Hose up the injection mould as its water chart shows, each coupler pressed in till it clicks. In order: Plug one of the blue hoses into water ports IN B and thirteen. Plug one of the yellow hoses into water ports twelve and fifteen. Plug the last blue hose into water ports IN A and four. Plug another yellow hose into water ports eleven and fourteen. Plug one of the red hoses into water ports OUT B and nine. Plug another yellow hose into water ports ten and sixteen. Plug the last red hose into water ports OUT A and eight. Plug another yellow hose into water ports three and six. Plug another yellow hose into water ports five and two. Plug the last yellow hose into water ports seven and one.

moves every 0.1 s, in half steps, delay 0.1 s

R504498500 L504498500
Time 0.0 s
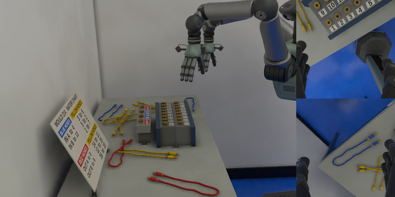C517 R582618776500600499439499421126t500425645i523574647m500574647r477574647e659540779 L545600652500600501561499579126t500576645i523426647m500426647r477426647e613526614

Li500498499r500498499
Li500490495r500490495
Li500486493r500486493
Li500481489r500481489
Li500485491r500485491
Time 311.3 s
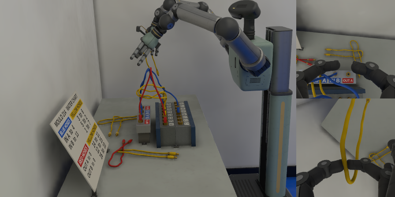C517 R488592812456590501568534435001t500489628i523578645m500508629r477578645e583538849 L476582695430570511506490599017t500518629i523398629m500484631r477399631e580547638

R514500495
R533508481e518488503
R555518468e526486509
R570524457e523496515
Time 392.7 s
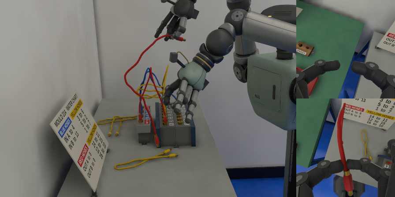C517 R514545567456588484466500594001t500489627i523578645m500508631r477588640e590519632 L504581488432571479471500596017t500518629i523397629m500484631r477399631e621548481

B500505498
B500506498
B499507497
B499507496
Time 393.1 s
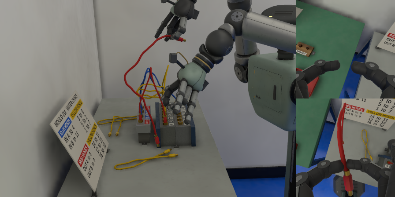C517 R514545566456588484467500594001t500489627i523578645m500508631r477588640e591519630 L503582487432571480471500596017t500518629i523397629m500484631r477399631e621548479

B499508496
B499509496
B499510496
B499510496
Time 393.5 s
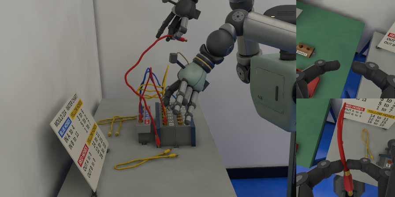C517 R515545565456588485468500595001t500489627i523578645m500508631r477588640e592519628 L503582486432571481473500596017t500518629i523397629m500484631r477399631e620548476

B499510496
B499510495
B499511495
B499511495
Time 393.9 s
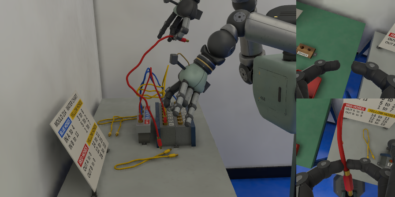C517 R516545562455588485469500595001t500489627i523578645m500508631r477588640e594519624 L504582483432571482474500597017t500518629i523397629m500484631r477399631e620548472

B500510495
B500510495
B499510496
B499509496
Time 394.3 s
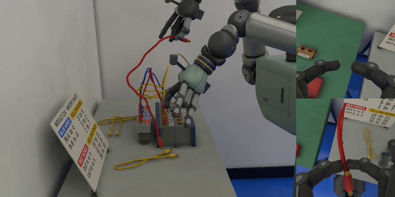C517 R517545560455588486471500596001t500489627i523578645m500508631r477588640e596519621 L503582481431571483475500597017t500518629i523397629m500484631r477399631e620548469

B499508496
B499508496
B499508497
B500506498
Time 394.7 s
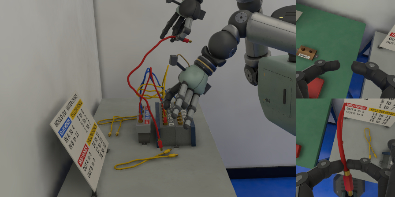C517 R518545558455588487472500596001t500489627i523578645m500508631r477588640e598519618 L503582480431571484477500597017t500518629i523397629m500484631r477399631e620548465

B500505498
B499504498
B499503498
B500502499
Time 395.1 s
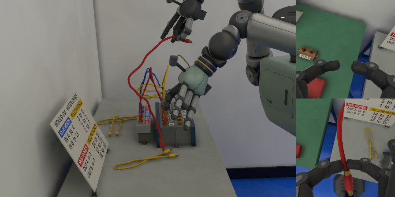C517 R518545556455588487473500596001t500489627i523578645m500508631r477588640e599519616 L503582478431571484477500597017t500518629i523397629m500484631r477399631e619548463

hold
B500502499
B500504498
hold
